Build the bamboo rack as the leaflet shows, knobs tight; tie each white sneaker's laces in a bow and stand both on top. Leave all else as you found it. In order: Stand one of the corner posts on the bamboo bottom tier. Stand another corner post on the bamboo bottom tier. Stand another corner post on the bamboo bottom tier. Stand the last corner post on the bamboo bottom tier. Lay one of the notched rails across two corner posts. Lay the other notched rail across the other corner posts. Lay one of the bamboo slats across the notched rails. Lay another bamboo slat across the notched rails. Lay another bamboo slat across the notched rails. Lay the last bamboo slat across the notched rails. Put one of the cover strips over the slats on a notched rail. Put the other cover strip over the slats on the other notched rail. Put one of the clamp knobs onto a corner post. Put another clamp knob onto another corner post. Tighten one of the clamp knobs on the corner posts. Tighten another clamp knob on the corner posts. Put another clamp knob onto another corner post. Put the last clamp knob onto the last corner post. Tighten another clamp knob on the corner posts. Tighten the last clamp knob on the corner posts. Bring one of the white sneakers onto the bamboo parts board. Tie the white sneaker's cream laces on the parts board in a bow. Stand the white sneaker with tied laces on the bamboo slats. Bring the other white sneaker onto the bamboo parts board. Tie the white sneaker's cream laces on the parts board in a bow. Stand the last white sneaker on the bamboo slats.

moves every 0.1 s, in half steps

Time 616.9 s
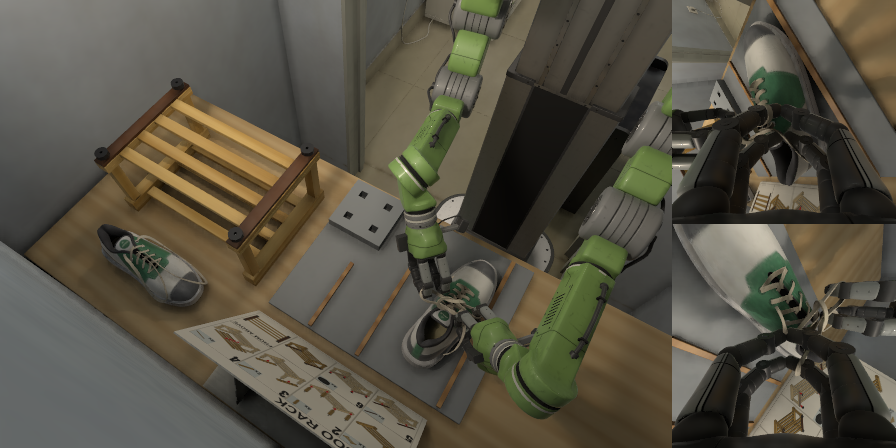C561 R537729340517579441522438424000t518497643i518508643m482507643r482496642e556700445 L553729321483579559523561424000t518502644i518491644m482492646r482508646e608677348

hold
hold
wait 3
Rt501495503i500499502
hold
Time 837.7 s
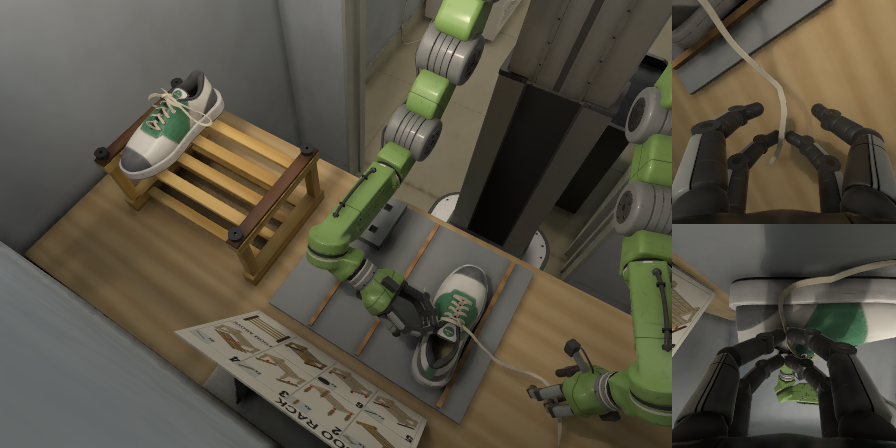C561 R533734322575542449552510585000t518495644i518510644m482507646r482493646e530699417 L591742293474595517588515546053t519538647i518469646m482491646r482510646e627684357

L496492500
L493492499
L493492499
hold
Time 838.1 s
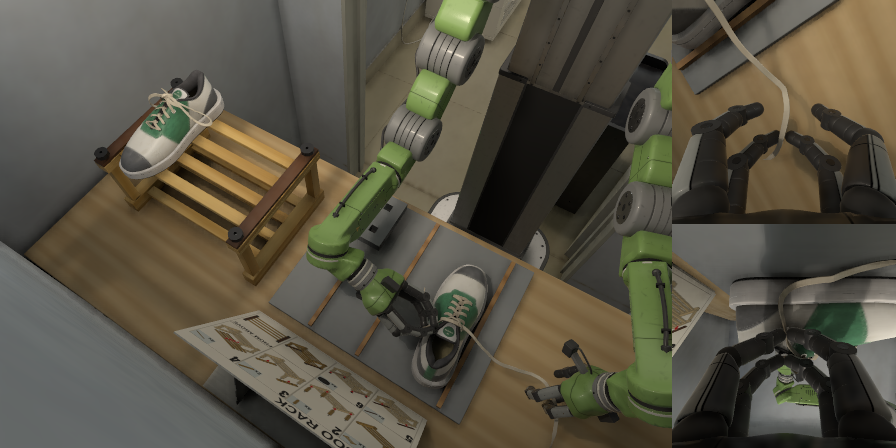C561 R533734322575542449552510585000t518495644i518510644m482507646r482493646e530699417 L589741292474595517588515546053t519538647i518469646m482491646r482510646e626683357

hold
hold
L504498503492500511500
L505498502484500522500
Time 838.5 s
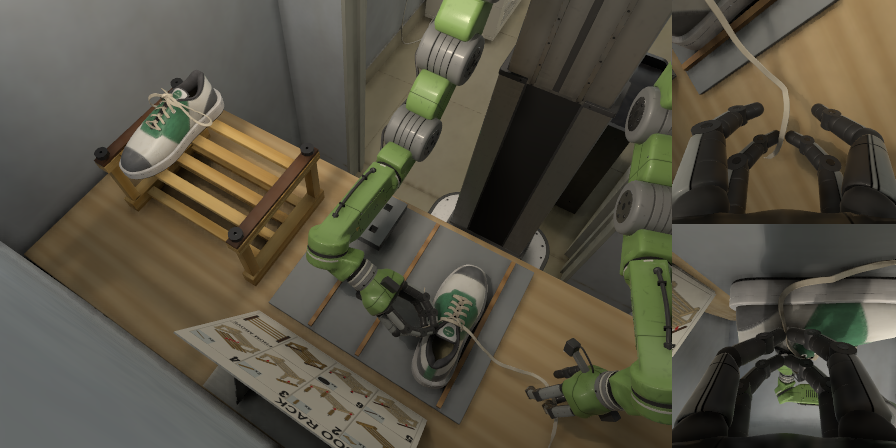C561 R533734322575542449552510585000t518495644i518510644m482507646r482493646e530699417 L589741292470594514587521545053t519538647i518469646m482491646r482510646e627684358

L508496503480500526500
L508496503480500526500
L508496503482500525500
L505498502483500524500
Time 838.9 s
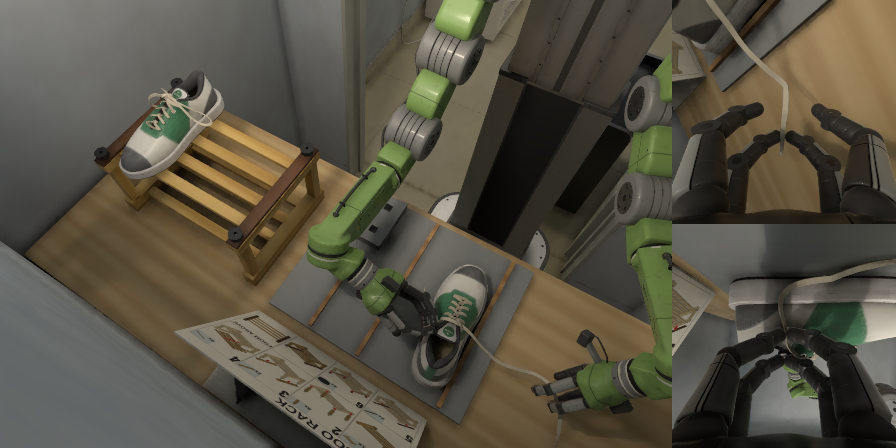C561 R533734322575542449552510585000t518495644i518510644m482507646r482493646e530699417 L590740292454589503582541541053t519538647i518469646m482491646r482510646e632690367

L503498501488500515500
hold
hold
hold
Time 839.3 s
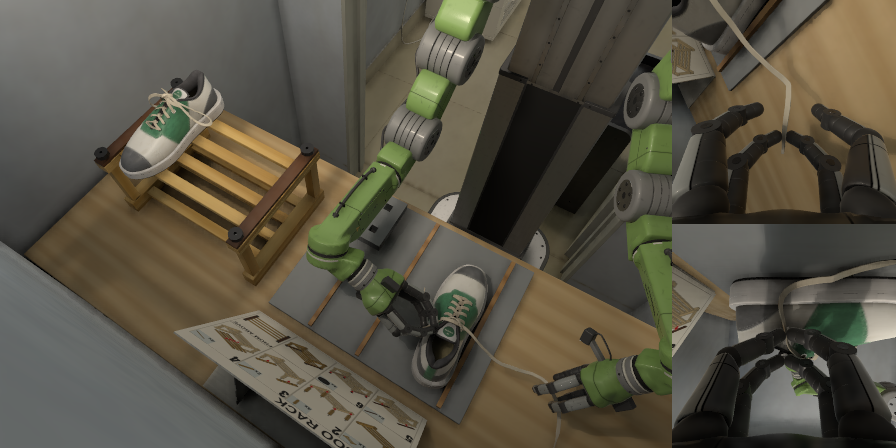C561 R533734322575542449552510585000t518495644i518510644m482507646r482493646e530699417 L590740292449586498578548539053t519538647i518469646m482491646r482510646e634692370

hold
hold
hold
hold
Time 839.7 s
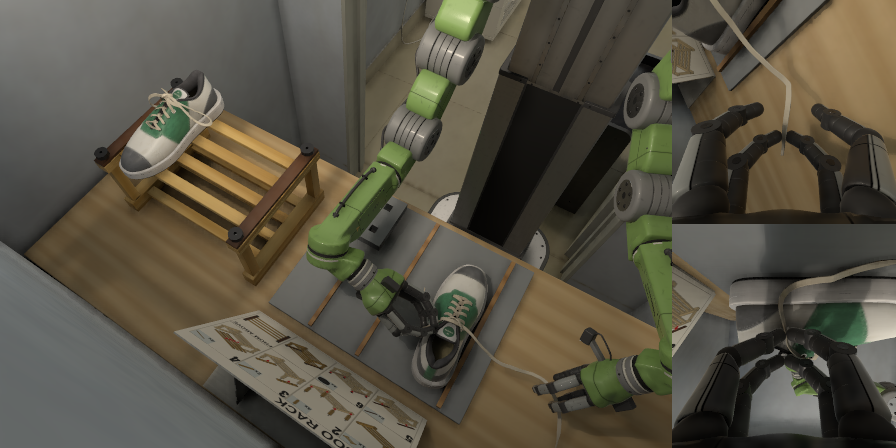C561 R533734322575542449552510585000t518495644i518510644m482507646r482493646e530699417 L590740292449586498578548539053t519538647i518469646m482491646r482510646e634692370

hold
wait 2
Lm500505498r500495498
Lm500511494r500489494
hold
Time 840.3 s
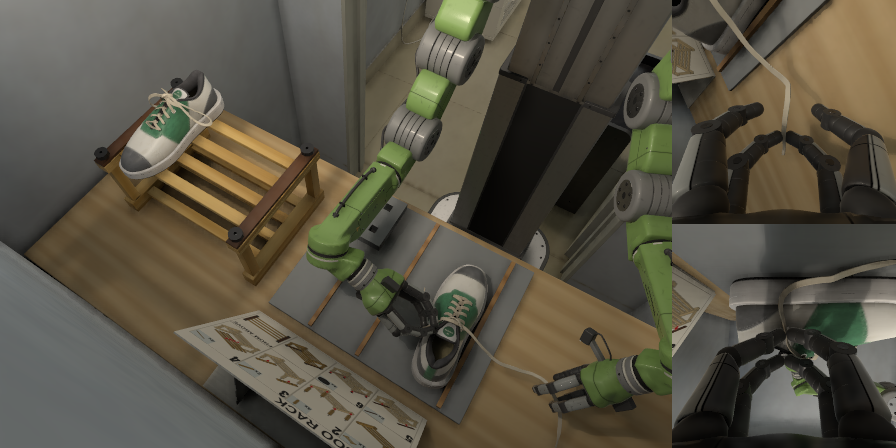C561 R533734322575542449552510585000t518495644i518510644m482507646r482493646e530699417 L590740292449586498578548539053t519538647i518469646m482492646r482508646e634692370

Lm500510494r500490494
Lm500510494r500490494
Lr500489494
Lm500511494r500489494
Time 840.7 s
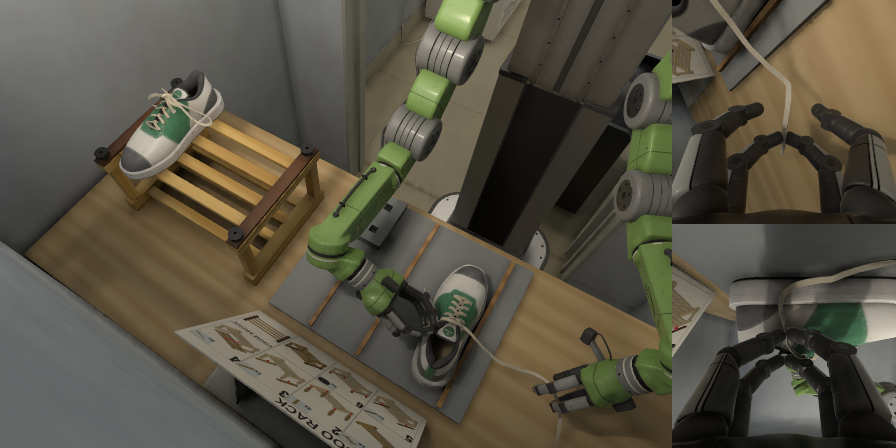C561 R533734322575542449552510585000t518495644i518510644m482507646r482493646e530699417 L590740292449586498578548539053t519538647i518469646m482493644r482507644e634692370

Lm500511494r500489494
hold
Lr500489494
hold
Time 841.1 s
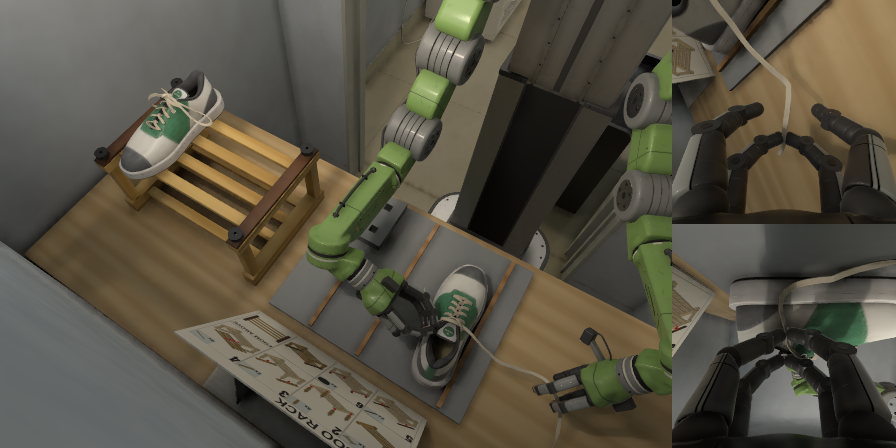C561 R533734322575542449552510585000t518495644i518510644m482507646r482493646e530699417 L590740292449586498578548539053t519538647i518469646m482493643r482507643e634692370

hold
R497494511510500511500 L501492502512496494500
R492490520520502521500 L501484502524492485500
R490486523524504526500 L502480499529490483500
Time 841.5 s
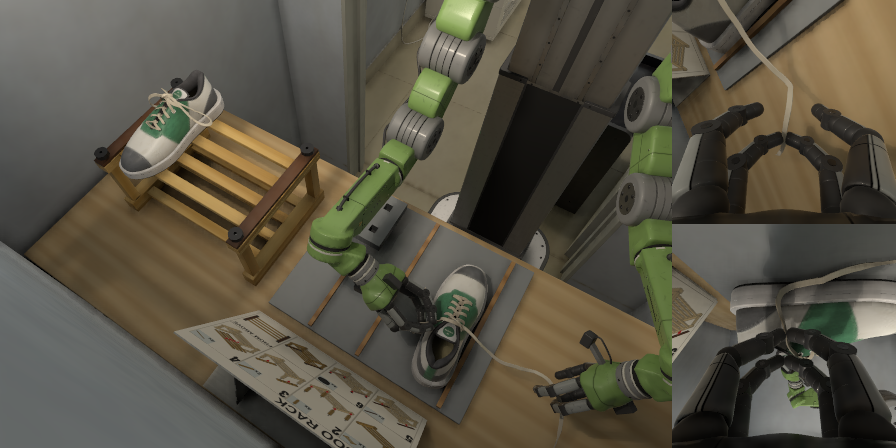C561 R531733325570554453552507585000t518495644i518510644m482507646r482493646e531699418 L591738292454589506580538547053t519538647i518469646m482493643r482507643e633689366

R491488522523504527500 L502480499531490482500
R496492513515502517500 L502480499530490480500
R499496507 L503480501527492482500
L501488502517494489500
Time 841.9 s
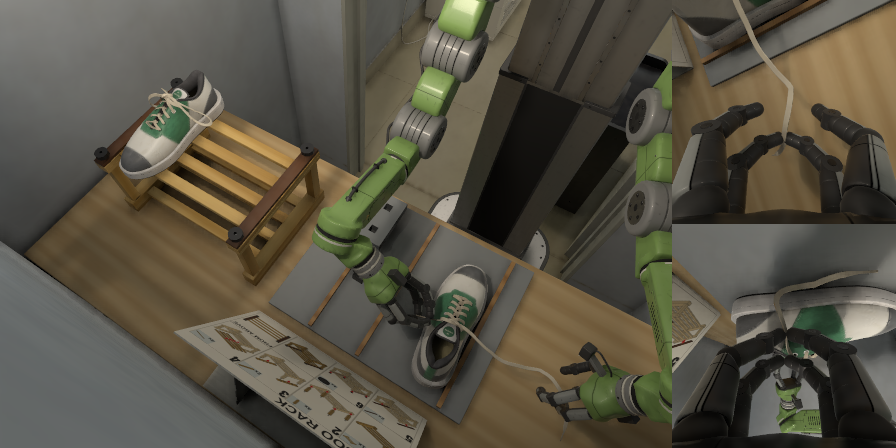C561 R530732327563564457553504585000t518495644i518510644m482507646r482493646e533699418 L591735292465591522580517558053t519538647i518469646m482493643r482507643e629680355

hold
L500498504
R501498502
hold
